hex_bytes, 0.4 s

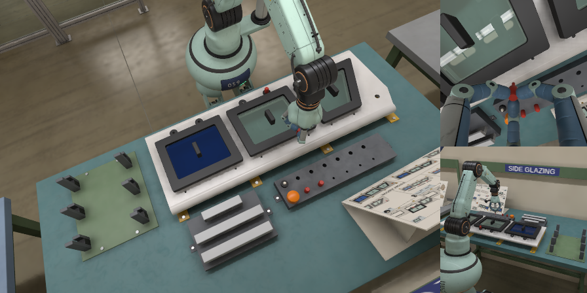R 166 740 430, 1 100 -1, 81 -1 -59, 11, tips 0 -14 131, 11 6 132, -11 6 131. Base. Camera 866, -10 88 47, 99 11 0

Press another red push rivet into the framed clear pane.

8A93667C0800800800FFF800800800800800800800800800800800800
